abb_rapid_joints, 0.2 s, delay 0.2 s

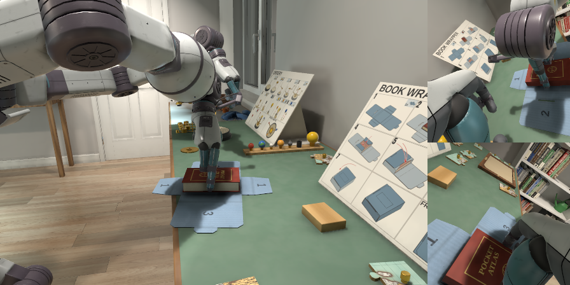R joints 143 3 -115 82 -78 106 -14, 737 73 835, -1 0 -100, -6 -100 0, 64, tips 21 1 154, 21 114 155, 9 56 79. L joints 117 60 -62 93 100 -75 -22, 790 319 974, 0 0 -100, -58 81 0, 26, tips 24 -26 133, 25 -90 135, 8 -54 93. Torso joints 270. Base. Camera 749 -667 1145, 0 96 -28, 100 -1 -3
T_ROB_R: MoveAbsJ [143.0,2.6,-114.5,82.2,-77.7,105.7,-13.7], vmax, fine, tool0;
T_ROB_R: g_MoveTo 63.9;
T_ROB_R: Set_thumb [21.0,0.8,154.4];
T_ROB_R: Set_index [21.3,114.3,155.0];
T_ROB_R: Set_middle [8.9,55.8,79.1];
T_ROB_L: MoveAbsJ [117.2,60.4,-62.4,93.4,100.4,-75.1,-22.4], vmax, fine, tool0;
T_ROB_L: g_MoveTo 25.9;
T_ROB_L: Set_thumb [23.9,-26.1,133.5];
T_ROB_L: Set_index [24.8,-90.4,134.8];
T_ROB_L: Set_middle [8.4,-54.2,92.8];
Set_torso [270.3];
Set_base [0.0,0.0,0.0];

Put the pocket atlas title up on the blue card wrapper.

T_ROB_R: MoveAbsJ [142.6,2.5,-114.7,82.2,-78.0,105.4,-13.5], vmax, fine, tool0;
T_ROB_R: g_MoveTo 48.5;
T_ROB_R: Set_thumb [21.8,35.8,153.4];
T_ROB_R: Set_index [24.5,76.3,153.1];
T_ROB_R: Set_middle [8.9,55.1,79.7];
T_ROB_L: g_MoveTo 26.0;
T_ROB_L: Set_thumb [24.0,-26.0,133.4];
T_ROB_L: Set_index [24.1,-90.9,135.0];
T_ROB_L: Set_middle [8.4,-54.2,92.4];
Set_base [0.0,0.1,0.0];
